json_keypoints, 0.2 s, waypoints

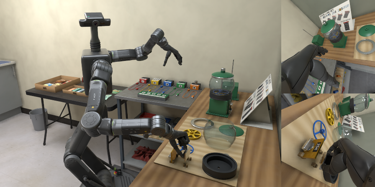R 363 -578 71, 40 -35 -85, 65 76 0, 25, tips 15 19 124, 14 74 125, 6 45 63, -10 41 57, -22 41 52. L 501 -7 383, 0 0 -100, -100 0 0, 96, tips 15 12 123, 21 -106 124, 4 -106 125, -13 -107 122, -28 -104 102. Base. Camera -29 -1467 718, 19 92 -33, 98 -21 -2
{"right": {"points": [314.7, -536.0, 172.5, 348.4, -595.1, 71.1, 378.0, -561.0, 71.1], "thumb": [15.0, 19.2, 124.2], "index": [14.3, 73.8, 125.0], "middle": [6.2, 44.9, 62.8], "ring": [-10.4, 41.3, 56.6], "little": [-21.8, 41.2, 51.6]}, "left": {"points": [501.3, -6.8, 503.3, 443.1, -6.6, 383.4, 559.1, -6.6, 383.2], "thumb": [15.1, 12.0, 123.1], "index": [21.1, -105.7, 124.2], "middle": [4.0, -106.2, 125.3], "ring": [-12.5, -106.9, 121.6], "little": [-28.1, -104.4, 102.2]}, "base": [0.0, 0.0, 0.000]}

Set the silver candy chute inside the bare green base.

{"right": {"points": [305.8, -553.4, 218.1, 339.1, -610.1, 116.6, 360.8, -589.4, 116.6], "thumb": [17.2, 46.8, 116.7], "index": [18.3, 46.9, 117.5], "middle": [6.2, 44.9, 62.7], "ring": [-10.2, 43.2, 55.6], "little": [-21.7, 42.1, 50.6]}, "left": {"points": [501.2, -7.1, 503.3, 443.0, -6.8, 383.4, 559.0, -6.8, 383.2]}}
